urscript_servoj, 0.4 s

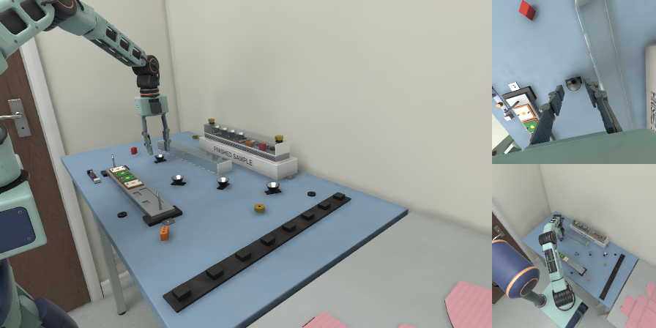R joints -55 61 -25 63 24 61 -56, 501 433 56, 0 -1 -100, 100 -8 0, 50. Torso joints 409. Base. Camera 97 -579 355, 59 73 -34, 77 -64 -4
servoj([-0.9622, 1.0638, -0.4287, 1.1046, 0.4227, 1.0573, -0.9691])
rq_move(162)
set_torso([0.409])
set_base([0.000, 0.000, 0.0000])

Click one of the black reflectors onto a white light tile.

servoj([-0.9612, 1.0738, -0.4236, 1.1069, 0.4245, 1.0425, -0.9699])
